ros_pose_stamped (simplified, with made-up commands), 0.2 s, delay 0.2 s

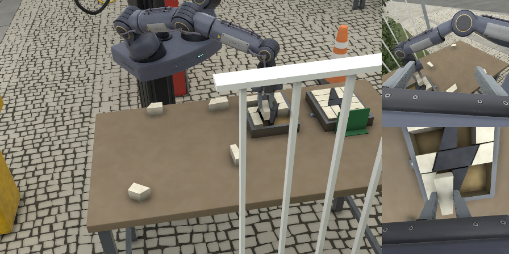R 646 7 112, 0 -1 -100, 56 83 -1, 29. L 318 144 433, 48 -83 -28, -88 -43 -22, 110. Base. Camera 1581 -965 1052, -66 44 -61, 60 80 -7
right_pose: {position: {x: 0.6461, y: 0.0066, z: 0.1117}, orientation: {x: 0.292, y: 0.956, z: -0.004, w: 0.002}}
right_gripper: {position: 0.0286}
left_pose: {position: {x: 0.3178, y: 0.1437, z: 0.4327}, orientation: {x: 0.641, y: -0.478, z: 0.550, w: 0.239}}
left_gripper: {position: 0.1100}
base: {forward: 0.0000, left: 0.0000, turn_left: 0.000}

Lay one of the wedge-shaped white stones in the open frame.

right_pose: {position: {x: 0.6466, y: 0.0051, z: 0.0978}, orientation: {x: 0.292, y: 0.956, z: 0.002, w: 0.003}}
right_gripper: {position: 0.0000}
left_pose: {position: {x: 0.3179, y: 0.1436, z: 0.4327}, orientation: {x: 0.641, y: -0.478, z: 0.551, w: 0.239}}
